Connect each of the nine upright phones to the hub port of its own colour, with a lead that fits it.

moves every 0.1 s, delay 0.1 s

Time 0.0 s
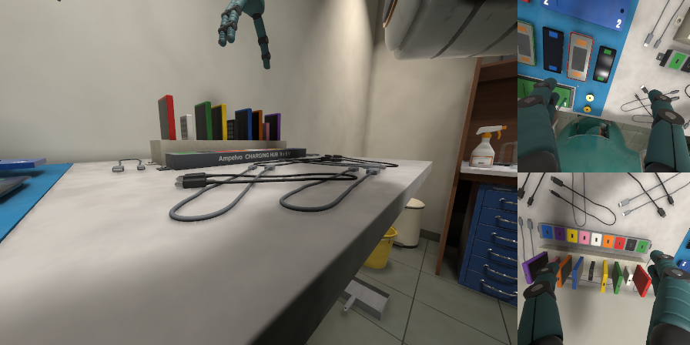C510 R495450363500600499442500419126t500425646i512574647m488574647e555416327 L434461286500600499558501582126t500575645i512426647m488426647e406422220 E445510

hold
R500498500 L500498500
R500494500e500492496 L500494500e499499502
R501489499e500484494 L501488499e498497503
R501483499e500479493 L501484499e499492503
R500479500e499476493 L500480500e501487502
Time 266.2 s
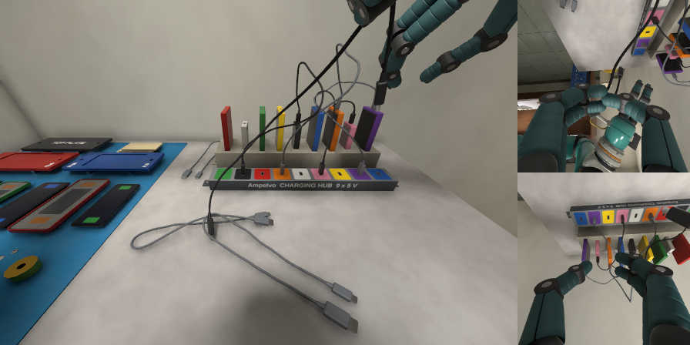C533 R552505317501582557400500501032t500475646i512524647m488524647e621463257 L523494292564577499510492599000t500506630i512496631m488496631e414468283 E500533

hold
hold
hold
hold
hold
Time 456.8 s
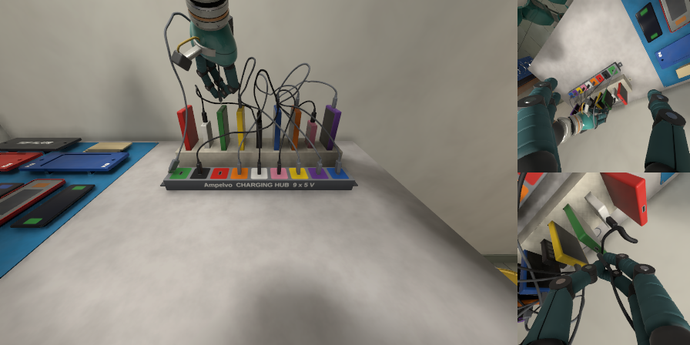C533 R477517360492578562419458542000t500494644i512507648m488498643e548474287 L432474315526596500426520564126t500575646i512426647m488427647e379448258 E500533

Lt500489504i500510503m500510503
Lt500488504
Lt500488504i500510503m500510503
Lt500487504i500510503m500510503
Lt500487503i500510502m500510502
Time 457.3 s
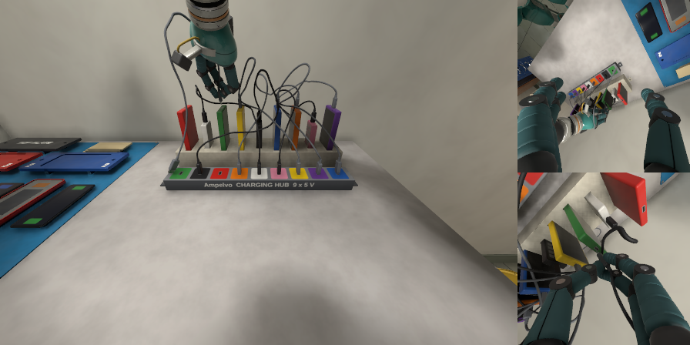C533 R477517360492578562419458542000t500494644i512507648m488498643e548474287 L432474315526596500426520564112t500564649i512435649m488436649e379448258 E500533

Lt500487503i500510502m500510502
Lt500489502i500510502m500510502
Lt500491501i500510501m500510501
Li500510501m500510501
Li500510501m500510501
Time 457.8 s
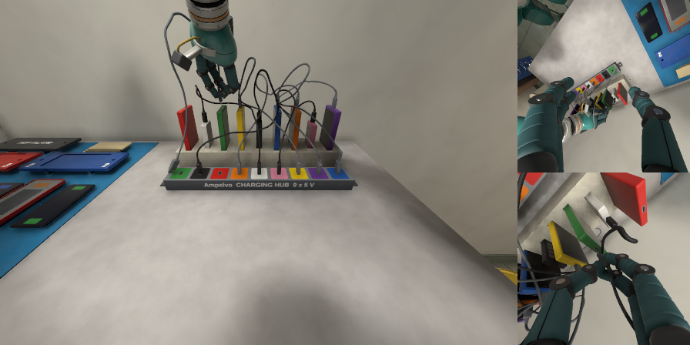C533 R477517360492578562419458542000t500494644i512507648m488498643e548474287 L432474315526596500426520564079t500546653i512450652m488451653e379448258 E500533

Lt500497499i500510500m500510500
Lt500496499i500510500m500510500
L500504500501500501500t500492494i500504493m500503493
L500511498503500501500t500484493i500475494m500474494
L501523497507500502500t500486494i500480495m500479495
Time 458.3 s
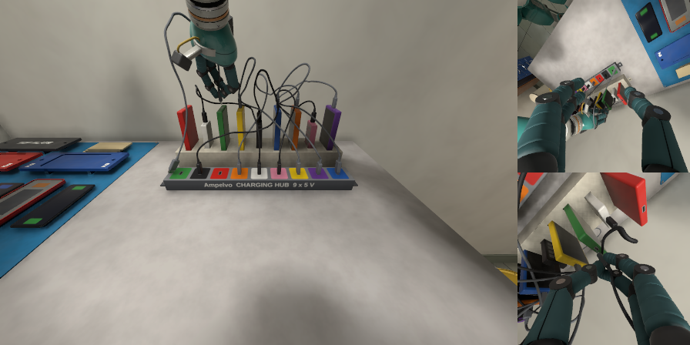C533 R477517360492578562419458542000t500494644i512507648m488498643e548474287 L432475315526597501426520564057t500539651i512465651m488465652e379449257 E500533

L502536495512500503500i500494497m500493497
L504548494516499504500i500507498m500506498e479509472
L505558494519499504500i500511500m500510500
L508563496520500505500i500512500m500512500
L512563500520500506500i500512500m500512500
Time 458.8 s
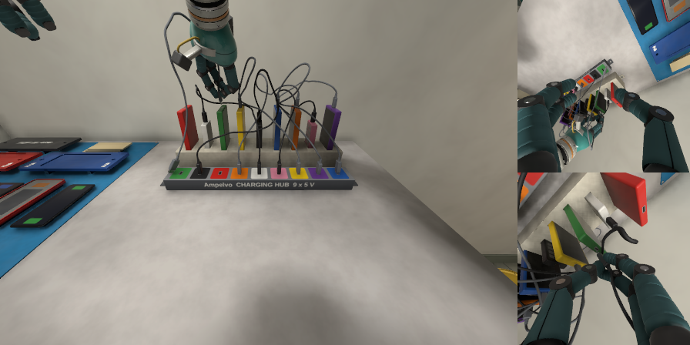C533 R477517360492578562419458542000t500494644i512507648m488498643e548474287 L433496313520595523425500566055t500525645i512454646m488453647e370453246 E500533

L518561506519500506500i500512500m500512500
L523559512517500505500i500512500m500512500
L525553516514500504500i500511500m500512500
L523544518510499503500t500495499i500502499m500502499
L519533516506499502500t500500501i500503500m500503500
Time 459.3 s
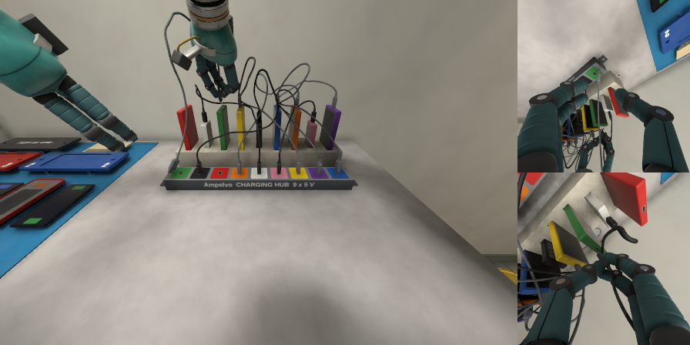C533 R478517360492578562419458542000t500494644i512507648m488498643e548473287 L443528317513584552426473562037t500525645i512472647m488471647e371470250 E500533

L513523512t500498500i500502500m500503500
R500500500500500501500 L507513507t500494498i500507499m500507499
L503505503t500500499i500501500m500501500
Lt500503500i500501500m500501500
Lt500505501
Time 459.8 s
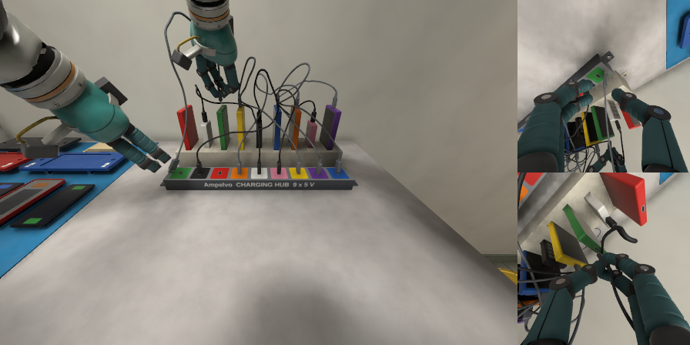C533 R477517360491578562420458542000t500494644i512507648m488498643e548474287 L450539323511582557426468560026t500520644i512477646m488476646e377480256 E500533

Lt500503501
hold
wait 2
L501505501
L502511504
L504517509
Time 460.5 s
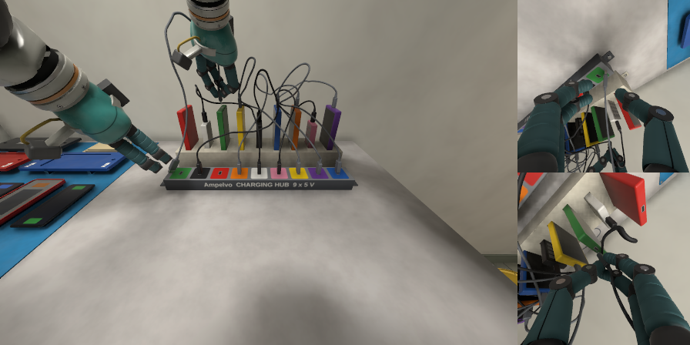C533 R477517360491578562420458542000t500494644i512507648m488498643e548474287 L450540323511582557426468560032t500525645i512476646m488476646e377481257 E500533

L505520514500499501500
L506520519
L506517521499499501500
L504511519
L503506513
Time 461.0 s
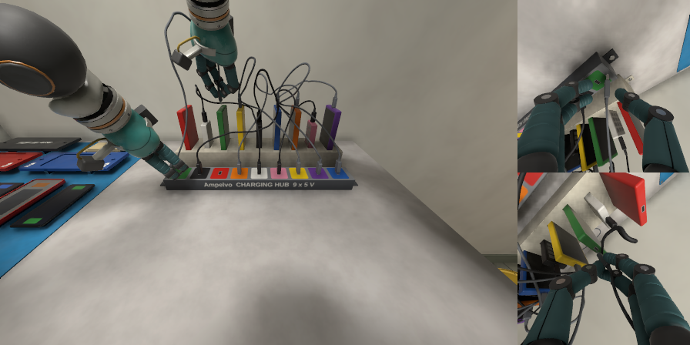C533 R477517360491578562420458542000t500494644i512507648m488498643e548474287 L453549332509582556426468559032t500525645i512476646m488476646e383487261 E500533

L501502506
hold
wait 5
Lt500495500i500504500m500504500
L499500501
Lt500495500i500504500m500505500
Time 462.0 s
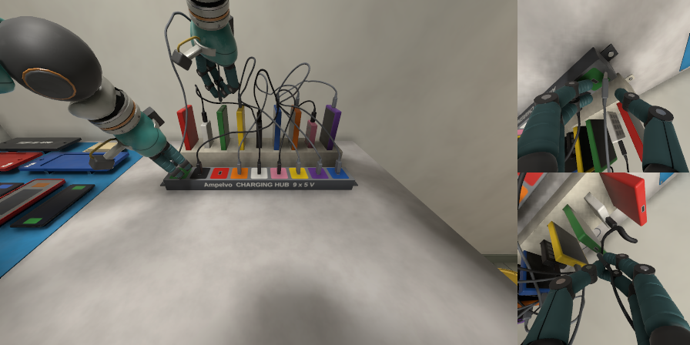C533 R477517360491578562420458542000t500494644i512507648m488498643e548474287 L453550334509582556426468559030t500524645i512477646m488477646e385488263 E500533

Lt500495500i500504500m500504500
Lt500495500i500504500m500504500
Lt500495500i500504500m500504500
Lt500495500i500504500m500505500
Lt500495500i500504500m500505500
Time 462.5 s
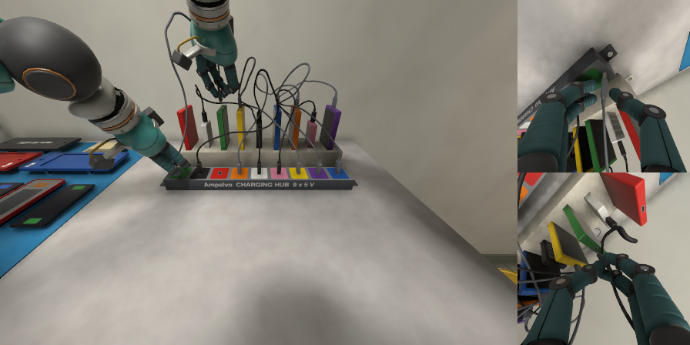C533 R477517360491578562420458542000t500494644i512507648m488498643e548474287 L453550335509582556426468559015t500516645i512483646m488483646e385488263 E500533

Lt500495500i500504500m500505500
Lt500495500i500504500m500505500
Lt500501500i500504500m500502500
Lt500493497i500504499m500505498
Lt500479489i500514494m500516493
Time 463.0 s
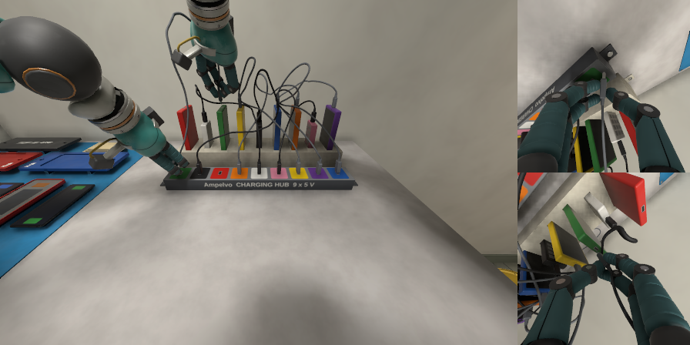C533 R477517360491578562420458542000t500494644i512507648m488498643e548474287 L453550335509582556426468559006t500511646i512488647m488488647e385488263 E500533

Lt500468479i500523488m500525487
Lt500466476i500527485m500528484
Li500527485m500529484
Lt500468478
Lm500530483
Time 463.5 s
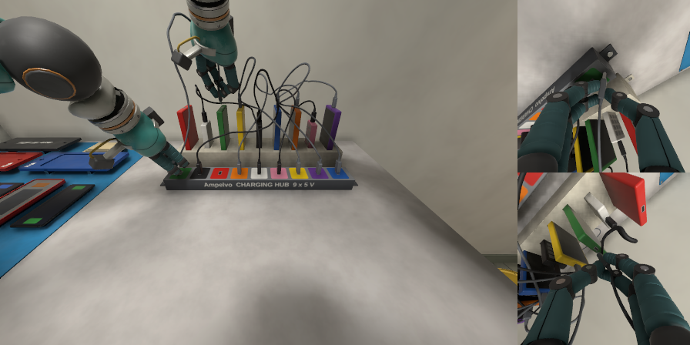C533 R477517360491578562420458542000t500494644i512507648m488498643e548474287 L453550335509582556426468559001t500507644i512489646m488489646e385488263 E500533

hold
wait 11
L500499500502497498500
L500498499504493495500t500469479i500528484
L501497498507489489500
L501496498510484484500
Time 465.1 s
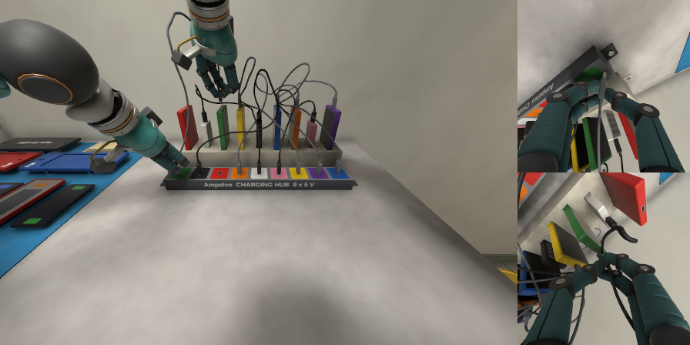C533 R477517360491578562420458542000t500494644i512507648m488498643e548474287 L453549335509579560421469552001t500508644i512489646m488489646e385490262 E500533

L501498498513480479500
L502499498515479475500
L501500497514481475500
L501501497512485478500
L501503499509490484500
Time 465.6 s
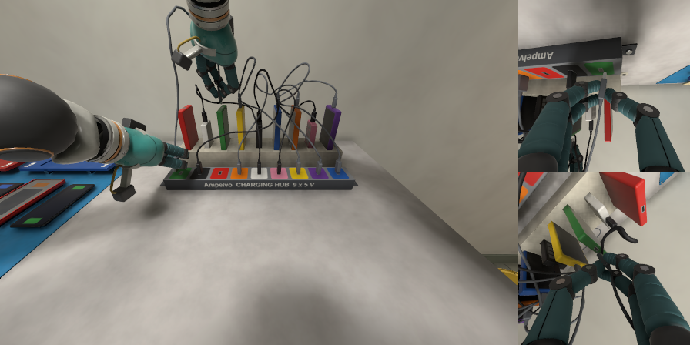C533 R477517360491578562420458542000t500494644i512507648m488498643e548474287 L454548334513558580401499517001t500508644i512489646m488489646e382505251 E500533

L501503499505494490500
L501502500502497495500
hold
hold
hold
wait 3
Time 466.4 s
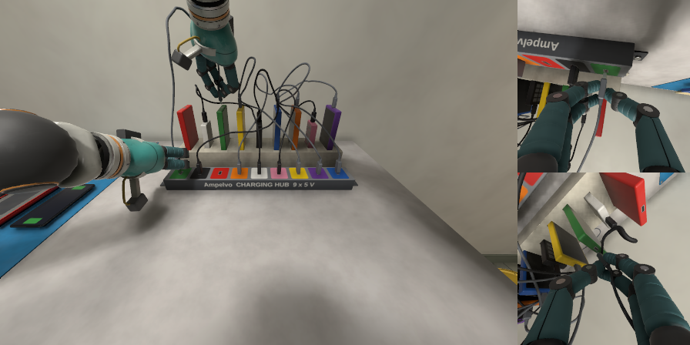C533 R477517360491578562420458542000t500494644i512507648m488498643e548474287 L455549334514551585401512509001t500508644i512489646m488489646e383513245 E500533

L500501500500501500500
L499502501
L499503501500501499500
L500503500e499498500
L500504500
L500505500
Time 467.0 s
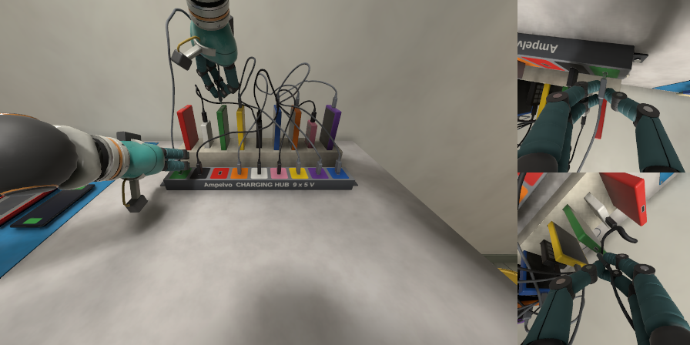C533 R477517360491578562420458542000t500494644i512507648m488498643e548474287 L454550334515551585401513510001t500508644i512489646m488489646e383513244 E500533

hold
R500500500 Lt500470480m500531482
hold
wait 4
L499506499
L499510499
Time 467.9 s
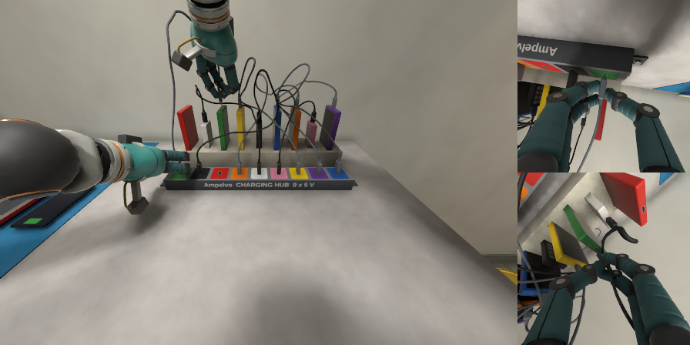C533 R477517360491578562420458542000t500494644i512507648m488498643e548474287 L455551334516551585401513511001t500508644i512489646m488489646e383513244 E500533

L499513499
L499514500
hold
Lt500468477i500526486m500529484
L499506499
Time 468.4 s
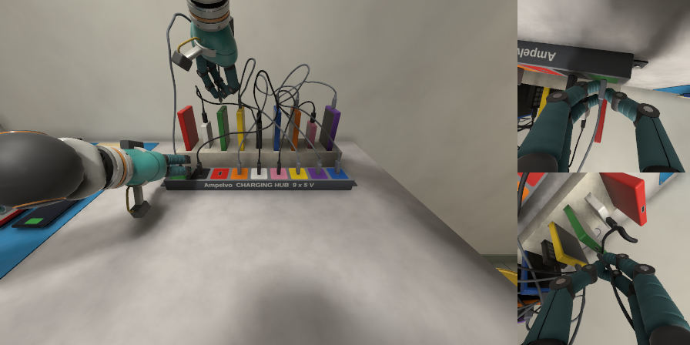C533 R477517360491578562420457542000t500494644i512507648m488498643e548474287 L454552335516550585401513511001t500508644i512490646m488489646e383514244 E500533

L499501499
hold
L500501499
hold
hold
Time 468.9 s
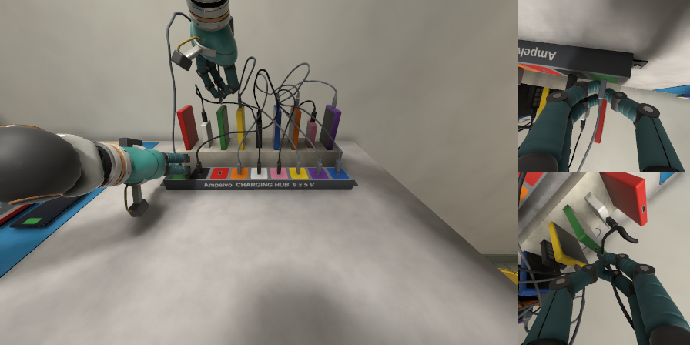C533 R477517360491578562420458542000t500494644i512507648m488498643e548474287 L454552334516551585401513511001t500507644i512489646m488489646e383514244 E500533

R501501502498500504500
R502503504496499508500
R502505503496499506500
R501507501
R500506500500499501500
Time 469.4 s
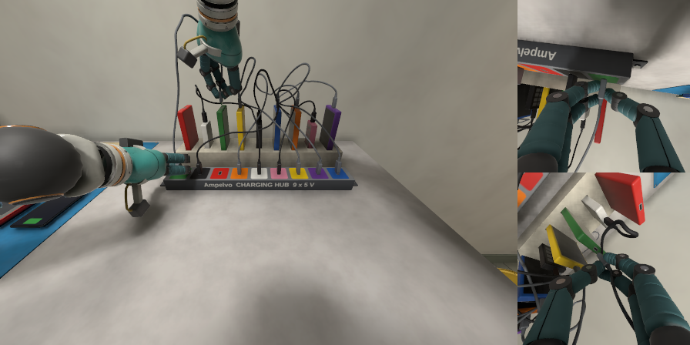C533 R478518361485580559423454543000t500494644i512507648m488498643e550475287 L454552334516551585401513511001t500507644i512489646m488489646e383514244 E500533

R501506500500498502500
R501504500500498501500
R501503500
hold
hold
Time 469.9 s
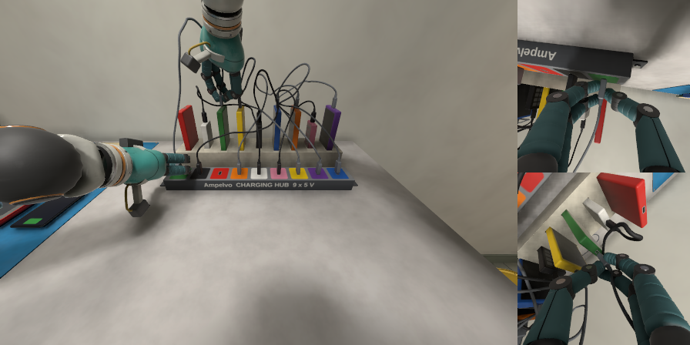C533 R478520361482579558422452541000t500494644i512507648m488498643e552477287 L454552334516551585401513511001t500507644i512489646m488489646e383514244 E500533

hold
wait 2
R501505500500499501500t500531478i500468481m500483489
R503508501500498503500t500531477i500467480m500482488
R504511501499498503500t500531477
R504513500499497503500
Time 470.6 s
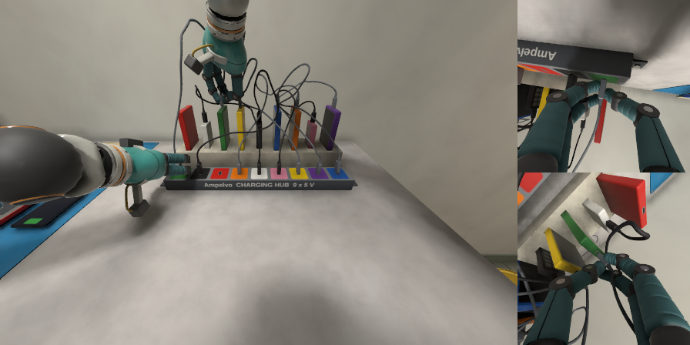C533 R478521361479578558423450539000t500495643i512508648m488497642e554478287 L454552334516551585401513511001t500507644i512489646m488489646e383514244 E500533

R504515501499497502500
R504516502499498502500
R503512502500499501500
R503510501t500527480
R500503501499503497500
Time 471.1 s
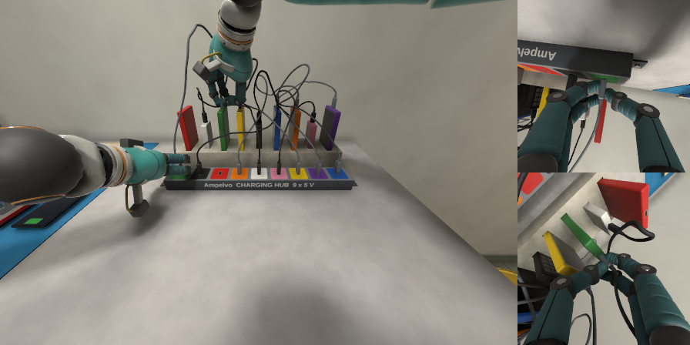C533 R479523361472577558424445536000t500498641i512510648m488497642e558481287 L454552334515551585401513511001t500507644i512489646m488489646e383514244 E500533

R498497501498505495500
R498496501499504496500
hold
hold
hold
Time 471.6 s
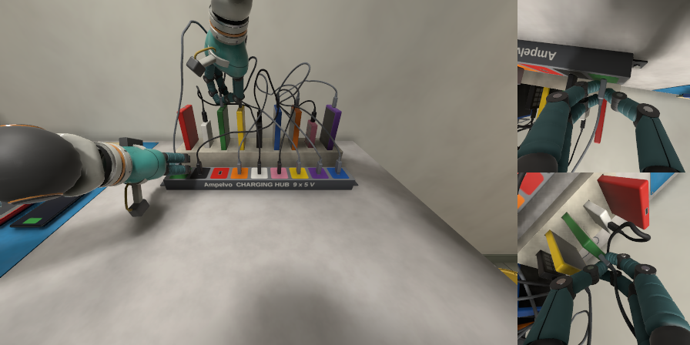C533 R479522361478579557424449540000t500497642i512509648m488497642e554479287 L455552334516551585401513511001t500507644i512489646m488489646e383514244 E500533

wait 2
Rt500527481i500466480m500484490
Rt500516490i500478487m500495496
Rt500491500i500502496m500517503
Rt500473503i500519498m500530504 Li500527485
Rt500470504i500523499m500529505
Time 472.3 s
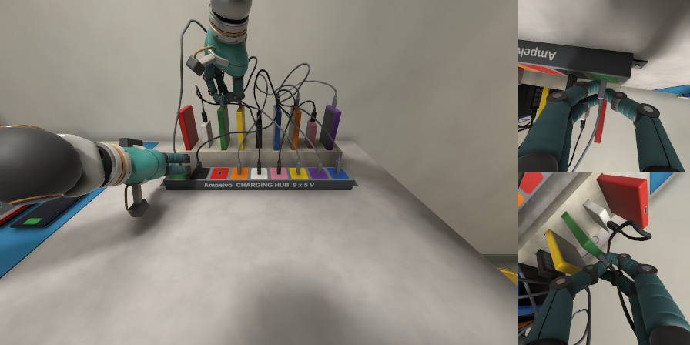C533 R479521361478579558424449540000t500496642i512510647m488500642e554479287 L454552334516551585401513511001t500507644i512489646m488489646e383514244 E500533

Rt500477503i500521501m500523503
Rt500491501i500509500m500511501
Rt500498500i500502500
Ri500499500
hold
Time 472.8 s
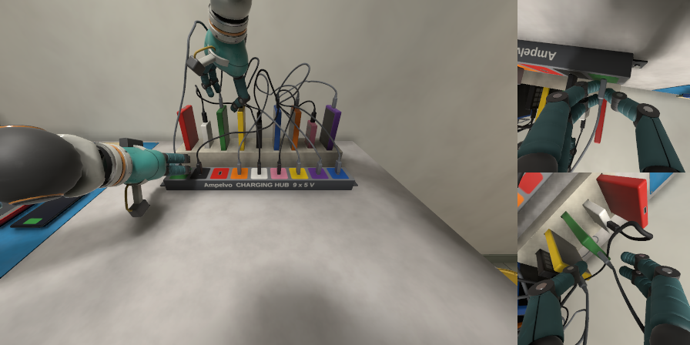C533 R479521361478579558424449540047t500467646i512532647m488531647e554479287 L454552334516551585401513511001t500507644i512489646m488489646e383514244 E500533

R500500499
R501494495e505493501
R504485489
R506474479501499498500
R508470468502496497500
R507474458506490492500
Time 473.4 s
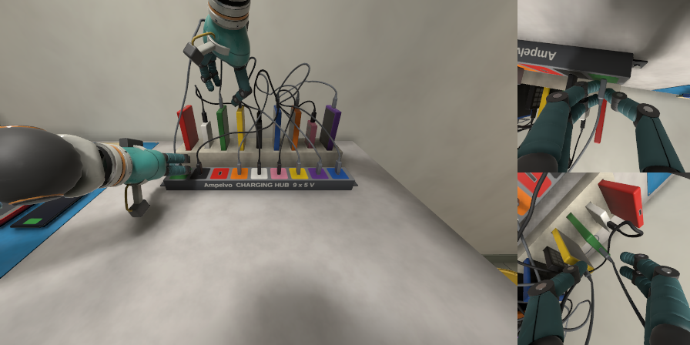C533 R480516356479579558423450540047t500467645i512531647m488531647e559475287 L454552334516551585401513511001t500507644i512489646m488489646e383514244 E500533

R506483452510484486500
R505492448514479481500
R504499446516475477500
R506501449516475475500e509482499
R509500455515478476500e506479499
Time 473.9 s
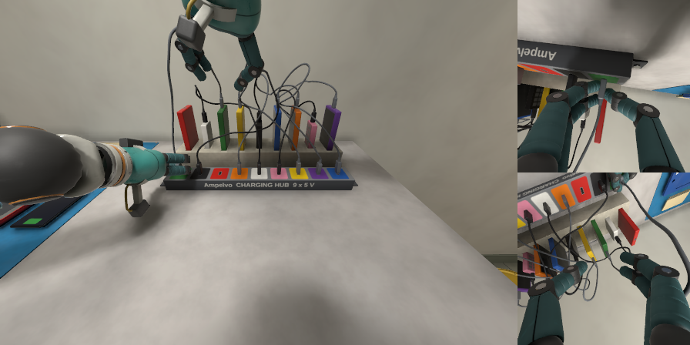C533 R483508331480571567405470503047t500467645i512531647m488531647e570469287 L454552334516551585401513511001t500507644i512489646m488489646e383514244 E500533

R510499467511484481500
R509498480507489487500
R505499491
R502499498501499498500
hold
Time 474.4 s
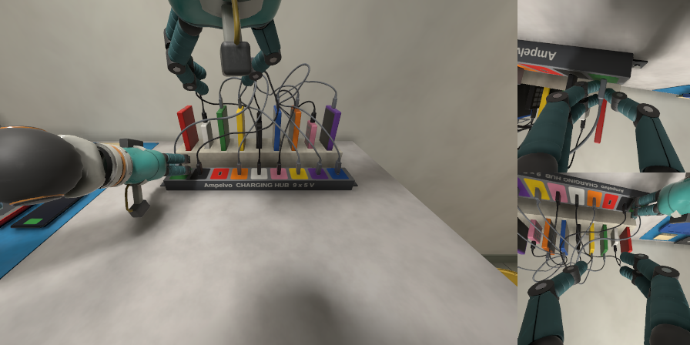C533 R488507316480564574403500474047t500467645i512531647m488531647e573461286 L454552334516551585401513511001t500507644i512489646m488489646e383514244 E500533

hold
hold
hold
hold
hold
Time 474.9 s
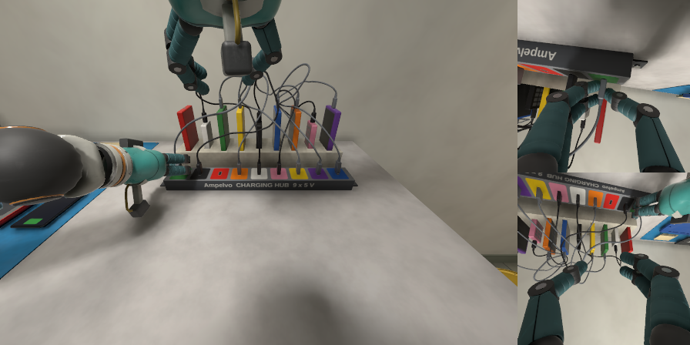C533 R488507316481564574403501475047t500467645i512531647m488531647e573461286 L454552334516551585401513511001t500507644i512489646m488489646e383514244 E500533

hold
hold
hold
hold
L500500500
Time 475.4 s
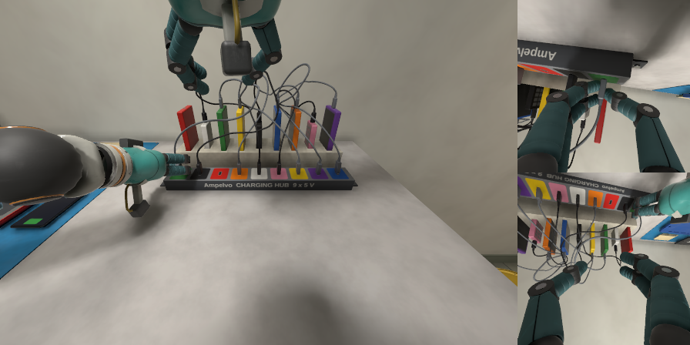C533 R488507316481564574403501475047t500467645i512531647m488531647e572461286 L454552334516551585401513511001t500507644i512489646m488489646e383514244 E500533

hold
hold
hold
hold
hold
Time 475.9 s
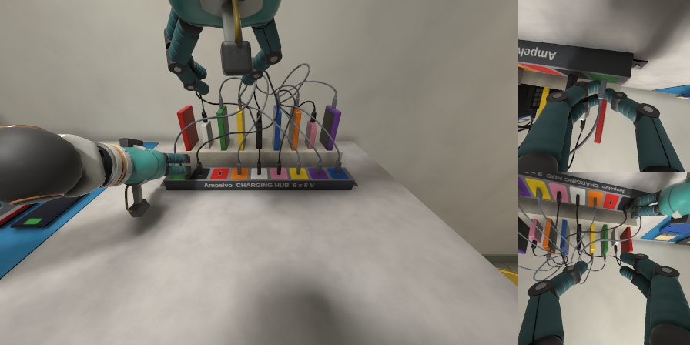C533 R488507316481564574403501475047t500467645i512531647m488531647e572461286 L454552334516551585401513510001t500507644i512489646m488489646e383514244 E500533

hold
hold
hold
R508499501500499500500 Lt500479488i500517492m500518492
R519498502 Lt500496498i500503499m500503499
R535496503500499500500 Lt500501500i500499500m500499500
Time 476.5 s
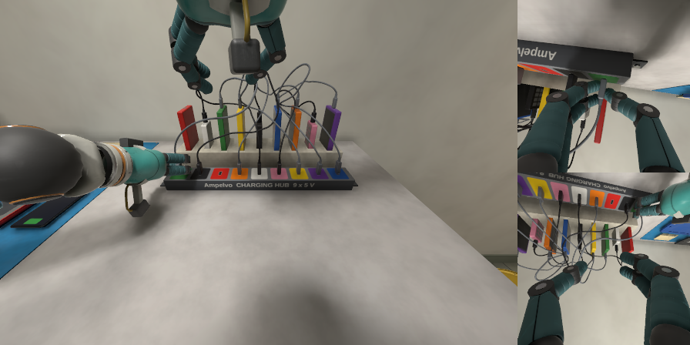C533 R490506317481564574403501474047t500467645i512531647m488531647e574461286 L455552334516551585401513511002t500508644i512489646m488488647e383514244 E500533

R547494505 L500499499t500502500i500498500m500498500
R555492506499498500500 L499496493t500503500i500497500m500497500
R557492506 L497490486t500506500i500495500m500495500
R558492505500498500500e560487460 L493480474t500507501i500495500
R558492505500498500500e556485454 L489471466499500501500t500506501i500498500m500498500
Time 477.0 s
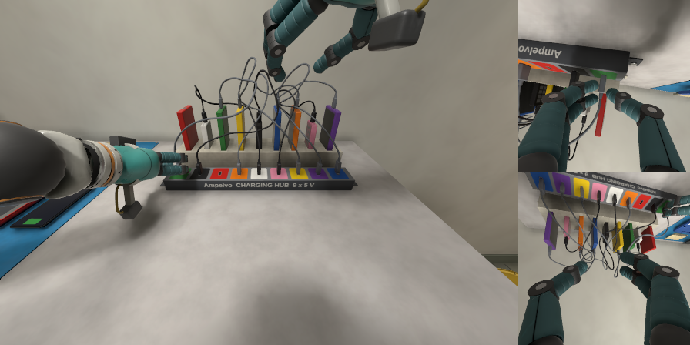C533 R517502319478564573404500471047t500467645i512531647m488531647e601458275 L453549330515551584401513510013t500514644i512484646m488483647e381513242 E500533

R559492506500498500500e551486449 L484465464494502504500
R558492506500498500500e544486446 L480464466488504508500t500502500
R552493506 L478464474483506511500
R545494505500499500500 L478465482478508512500t500501500
R541496505499499500500 L478467488475509513500
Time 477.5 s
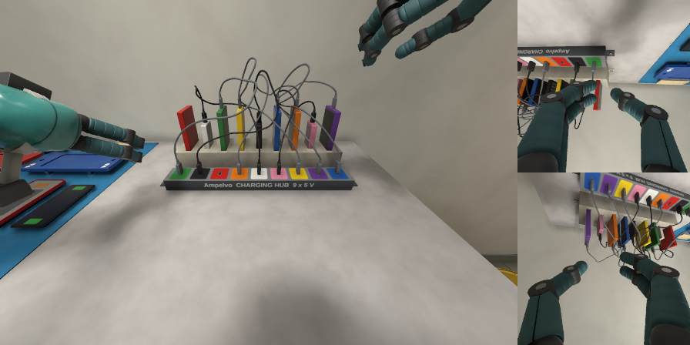C533 R546498322476564573405500468047t500467645i512531647m488531647e626451249 L443531313513568572401502516019t500518645i512482646m488482647e368491239 E500533

R539495505499499500500 L478466494475510513500
R538494504500499500500 L479465498474511511500e504464512
R534495503500499500500 L478462501472513510500e510477519
R527496503500499500500 L477458504469515510500
R519498503 L479460505470515509500
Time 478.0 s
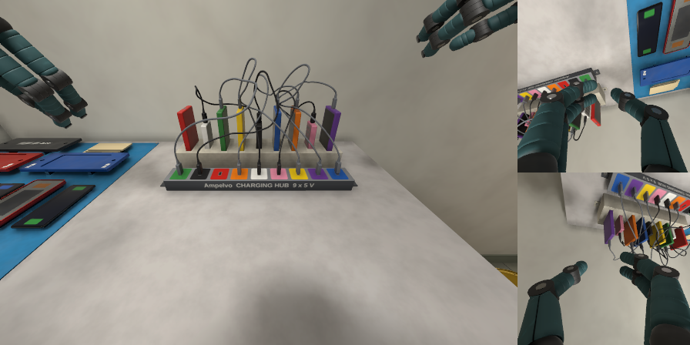C533 R566496324474564572406500466047t500467645i512531647m488531647e633446230 L431514310505595530408493538019t500519645i512483646m488482647e368467245 E500533

R510499502 L484469505477512506500
L490481503485508503500
L495492501
L499498500498501501500
L500500500
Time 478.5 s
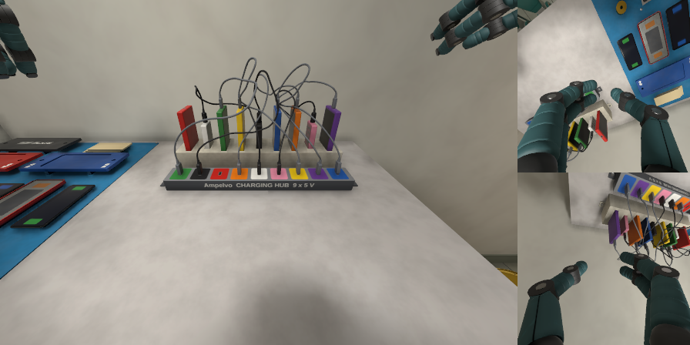C533 R570495325474564572406500466047t500467645i512531647m488531647e634446227 L424502310500600500415500553019t500519645i512483646m488482647e376462256 E500533

hold
hold
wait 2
B502500493
B507501478
B513502461
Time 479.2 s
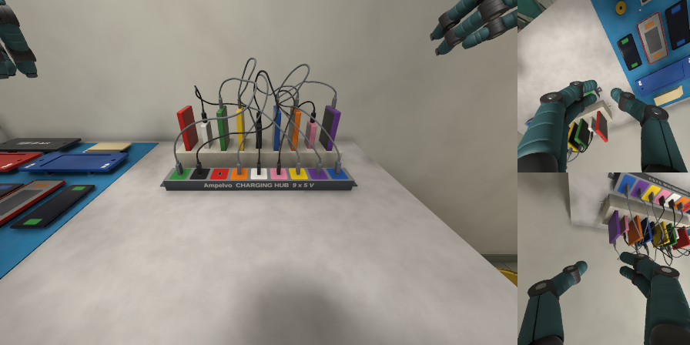C533 R570495325474564572406500466047t500467645i512531647m488531647e634446227 L424502310499600500415500553019t500519645i512483646m488482647e376462257 E500533

B519503447
B522504437
B523504433
B522503435
B519502443
